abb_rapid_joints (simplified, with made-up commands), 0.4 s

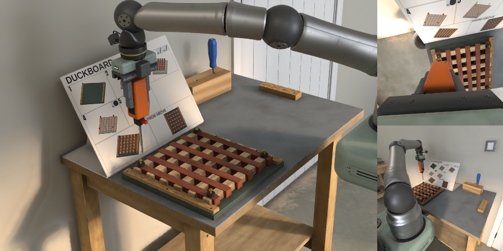R joints -60 64 -58 46 49 89 29, 565 449 234, 0 -1 -100, -11 -99 1, 42. Torso joints 563. Base. Camera -463 1446 897, 58 -67 -46, -77 -64 -4
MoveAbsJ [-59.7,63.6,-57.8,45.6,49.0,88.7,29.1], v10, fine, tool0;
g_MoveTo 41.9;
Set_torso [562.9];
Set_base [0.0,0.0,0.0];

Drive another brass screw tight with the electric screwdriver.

MoveAbsJ [-59.4,64.1,-57.4,44.6,49.3,88.4,29.7], v20, fine, tool0;
g_MoveTo 31.9;
